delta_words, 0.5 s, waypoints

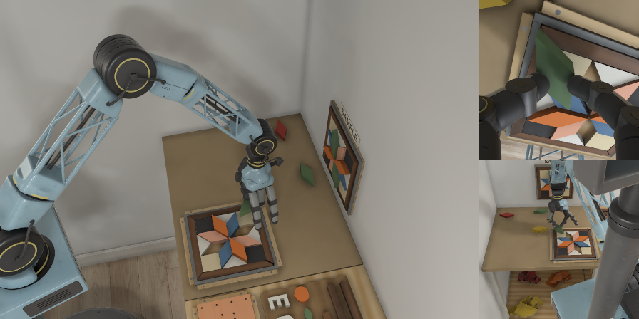R -12 1285 937, -12 99 -6, 48 0 -88, 17, tips 0 -22 175, 30 103 172, 0 18 178, -30 104 172. Base. Camera 1376, -3 76 65, 100 4 0

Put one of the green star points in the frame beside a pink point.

R left 20 down 1 near 74 cw 16 close 15t500504499i500500500m500494497r500500500
